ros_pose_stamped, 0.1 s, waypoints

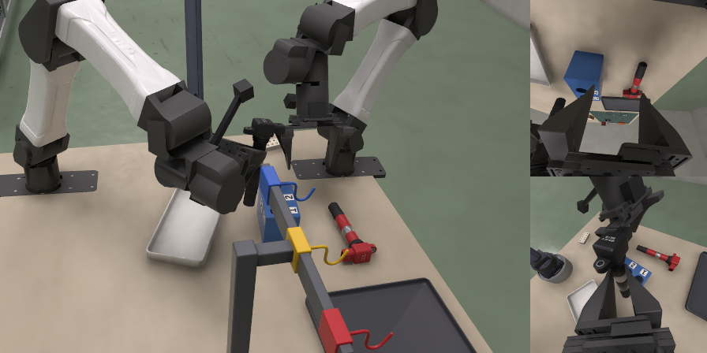R 244 74 177, -53 66 -53, 74 66 9, 21. L 175 193 101, 49 1 -87, 8 99 6, 75. Camera 980 -92 685, -78 20 -59, 19 98 7
right_pose: {position: {x: 0.2442, y: 0.0744, z: 0.1772}, orientation: {x: -0.340, y: -0.808, z: -0.232, w: 0.423}}
right_gripper: {position: 0.0211}
left_pose: {position: {x: 0.1748, y: 0.1928, z: 0.1009}, orientation: {x: 0.047, y: 0.966, z: 0.017, w: 0.253}}
left_gripper: {position: 0.0748}

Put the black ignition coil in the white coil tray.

right_pose: {position: {x: 0.2370, y: 0.0658, z: 0.1736}, orientation: {x: -0.337, y: -0.823, z: -0.234, w: 0.393}}
right_gripper: {position: 0.0116}
left_pose: {position: {x: 0.1923, y: 0.2046, z: 0.0970}, orientation: {x: 0.022, y: 0.972, z: 0.026, w: 0.231}}
